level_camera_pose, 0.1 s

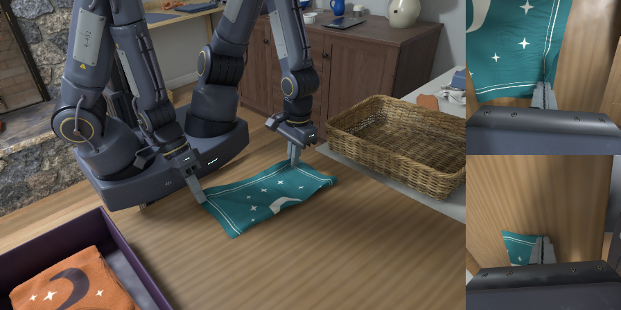R -133 536 629, 35 88 -34, -43 47 77, 2. L 110 539 757, -7 100 2, -53 -5 84, 2. Base. Camera 558, -6 55 83, 100 10 0
R467634407535588466457547577002 L528635439493600502447495584002 B500500500

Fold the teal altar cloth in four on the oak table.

R467634407535588466457547577003 L528635439494600500447496585000
